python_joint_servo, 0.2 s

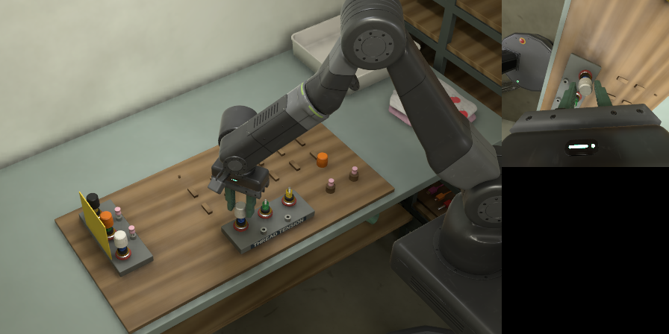R joints -52 44 91 0 45 112, 409 344 878, 0 0 -100, 87 50 0, 34. Torso joints 465. Base. Camera -524 936 2091, 59 -39 -70, -55 -83 0
arm.servo_j([-0.912, 0.768, 1.580, -0.005, 0.793, 1.962])
arm.gripper.move(0.034)
torso.move(0.465)
base.move(0.000, 0.000, 0.000)

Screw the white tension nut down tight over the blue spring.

arm.servo_j([-0.912, 0.769, 1.581, -0.006, 0.790, 1.482])
